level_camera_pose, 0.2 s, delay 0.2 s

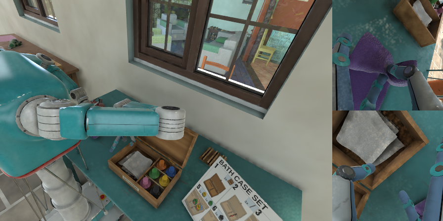R -144 659 570, 0 100 0, -81 -1 59, 58, tips 0 -35 123, 95 0 110, 0 36 123, -95 0 110. L -349 719 752, 62 65 -43, 54 -76 -36, 2, tips 0 8 123, 76 0 122, 0 -7 121, -81 0 120. Base. Camera 811, 6 61 79, 100 -10 0
R464665392500600500419499559058t500500500i500500500m500500500r500500500 L413680438562565457554424464002t500500500i500500500m500500500r500500500 B500500500

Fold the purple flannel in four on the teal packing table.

Ri502500498m500501500r498500498 L407683442569555453546417469000t500477484i501500500m500528478r496500497
